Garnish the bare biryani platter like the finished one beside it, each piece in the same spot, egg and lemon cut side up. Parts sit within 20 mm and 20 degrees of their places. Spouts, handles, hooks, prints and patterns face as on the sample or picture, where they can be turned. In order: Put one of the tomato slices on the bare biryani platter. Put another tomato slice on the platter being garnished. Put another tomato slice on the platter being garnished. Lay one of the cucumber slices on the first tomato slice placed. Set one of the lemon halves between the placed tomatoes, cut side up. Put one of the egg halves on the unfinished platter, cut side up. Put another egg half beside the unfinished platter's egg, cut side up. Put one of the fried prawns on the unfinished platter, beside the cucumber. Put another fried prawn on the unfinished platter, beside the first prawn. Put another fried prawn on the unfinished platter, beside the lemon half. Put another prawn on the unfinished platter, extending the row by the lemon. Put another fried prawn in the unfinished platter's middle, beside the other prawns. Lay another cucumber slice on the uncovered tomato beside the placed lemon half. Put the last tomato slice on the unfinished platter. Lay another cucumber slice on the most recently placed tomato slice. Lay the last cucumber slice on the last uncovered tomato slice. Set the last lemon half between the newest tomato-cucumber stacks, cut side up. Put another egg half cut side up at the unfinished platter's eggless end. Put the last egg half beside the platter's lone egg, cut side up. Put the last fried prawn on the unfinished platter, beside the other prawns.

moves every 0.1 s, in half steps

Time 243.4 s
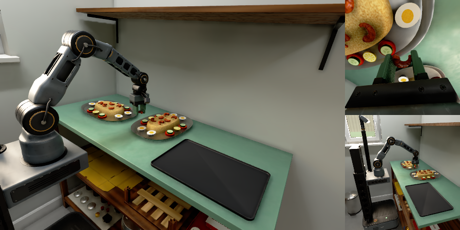C521 R458596505501600500427500432035e410507448

R412500588501494502500
R413500590500494500500
R413500590502494499500
R412502588500494500500
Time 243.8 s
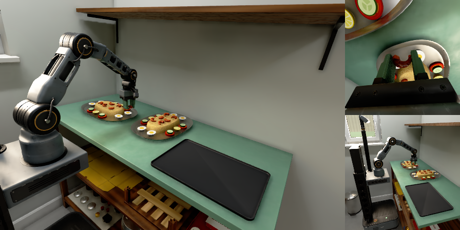C521 R439596524501600500430500429035e404509456

R412500588501492502500
R413500590501492502500
R412500588
R412502588502496499500
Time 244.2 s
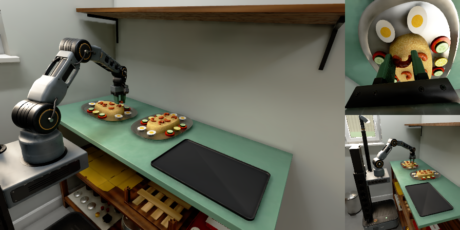C521 R421596542500600499433500425035e398516467

R410502589502494499500
R412504588
R419506581501496502500
R429508572
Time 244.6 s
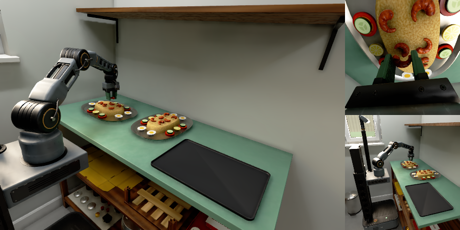C521 R403597560500600500436500423035e391527478

R446510556500498500500
R464510537
R484508518
hold
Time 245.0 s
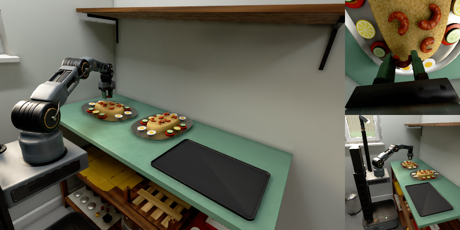C521 R394599568501600499437500423035e387538485

R500500500
hold
R500502500
R500514500
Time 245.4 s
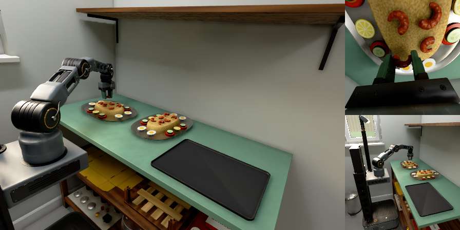C521 R394599568500600500437500423035e387538485

R498526501
R498532501
R500530500
R500522500
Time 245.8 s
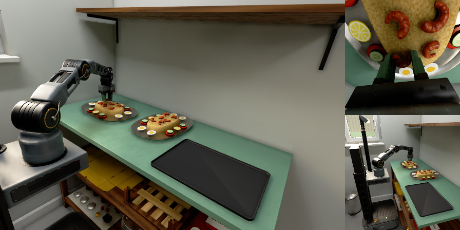C521 R394605568500600500437500423035e387539485

R500510500500500500512
R500504500
hold
hold
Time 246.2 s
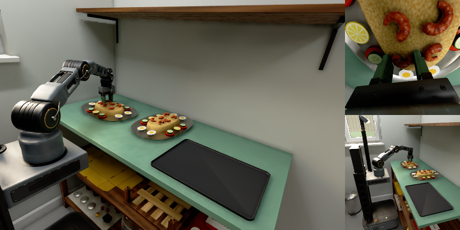C521 R394606568500600500437500423047e387540486

hold
hold
R500480500
R499458498
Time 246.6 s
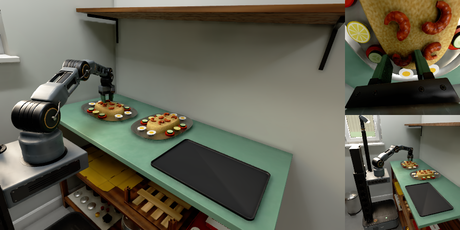C521 R394604568500600500437500423047e387540486

R496428491
R493410479500500500540
R485400456500500500540
R475404432500500500540
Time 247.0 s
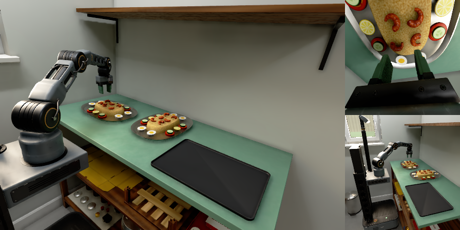C521 R392586562500600500437500423048e386529480

R465426408500500500540
R460452391500498500540
R457476379498498501533
R455490376498500501500
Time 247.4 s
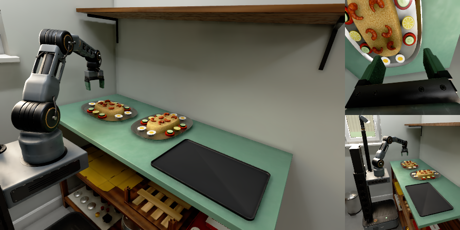C521 R384577543500600501437501422079e383508460

R453500376
R454502378
R457500386
R462500397
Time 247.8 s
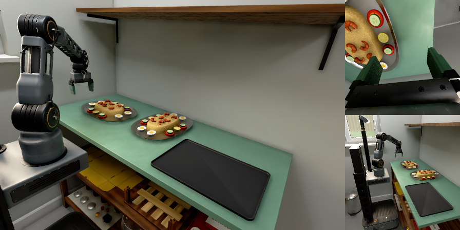C521 R374577515500600501437501422094e380497439

R472502421
R481502445
R489502474
R496500491
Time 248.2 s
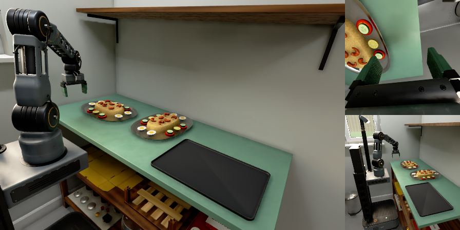C521 R371577506500600500437501422094e380494428

hold
hold
hold
hold
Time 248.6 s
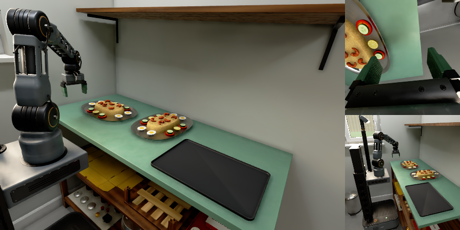C521 R371577506500600500437500422094e380494428

hold
hold
hold
hold
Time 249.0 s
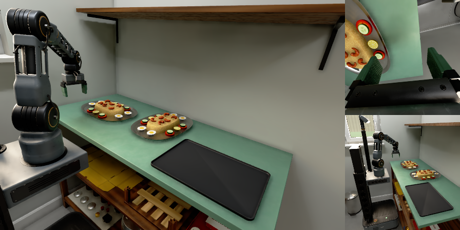C521 R371577506500600500437500422094e380494428

done
